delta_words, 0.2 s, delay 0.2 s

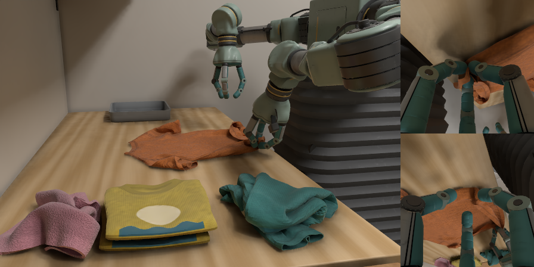R 88 169 1192, 2 99 -14, 71 -11 -70, 35, tips 0 -25 146, 22 13 147, -22 13 146. L 151 261 939, -20 90 39, -90 -2 -43, 2, tips 0 10 144, 7 -4 143, -8 -4 143. Base. Camera 289, 0 24 97, 100 0 0

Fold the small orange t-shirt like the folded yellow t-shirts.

R right 1 near 8 tipaway 1 cw 8 tipright 1 open 3t500499500i501501500m499501500 L right 0 open 15t500480487i475515479m526514479 B500500500
